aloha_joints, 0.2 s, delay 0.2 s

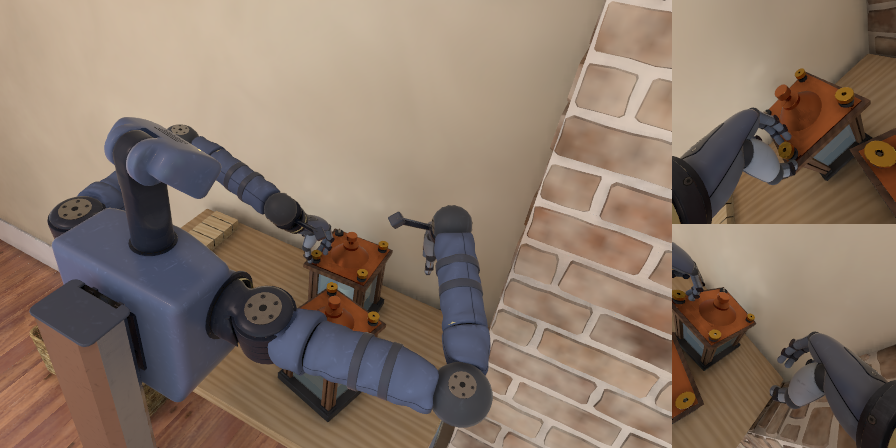R joints 103 86 -83 115 92 -68 11, 476 -366 1203, 5 2 -100, 94 34 6, 37, tips 15 21 125, 23 72 125, 6 73 125, -10 40 66, -21 39 59. L joints 96 11 -98 109 52 -81 95, 483 -78 1075, 5 -2 -100, -98 18 -5, 33, tips 15 -23 124, 24 -70 125, 7 -71 125, -10 -40 66, -22 -39 60. Torso joints 781. Base. Camera -450 -606 1994, 71 36 -61, 51 -86 7
[1.669, 0.186, -1.718, 1.908, 0.914, -1.418, 1.651, 0.34, 0.015, -0.023, 0.124, 0.024, -0.070, 0.125, 0.007, -0.071, 0.125, -0.010, -0.040, 0.066, -0.022, -0.039, 0.060, 1.803, 1.502, -1.448, 2.014, 1.608, -1.193, 0.199, 0.38, 0.015, 0.021, 0.125, 0.023, 0.072, 0.125, 0.006, 0.073, 0.125, -0.010, 0.040, 0.066, -0.021, 0.039, 0.059, 0.781, 0.000, 0.000, 0.000]

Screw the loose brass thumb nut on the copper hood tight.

[1.679, 0.063, -1.729, 1.817, 0.976, -1.637, 1.929, 0.35, 0.015, -0.023, 0.124, 0.024, -0.071, 0.125, 0.007, -0.071, 0.125, -0.010, -0.040, 0.066, -0.021, -0.039, 0.059, 1.802, 1.503, -1.450, 2.016, 1.607, -1.190, 0.200, 0.38, 0.015, 0.020, 0.125, 0.023, 0.073, 0.125, 0.006, 0.073, 0.125, -0.010, 0.040, 0.066, -0.021, 0.039, 0.059, 0.783, 0.000, 0.000, 0.000]
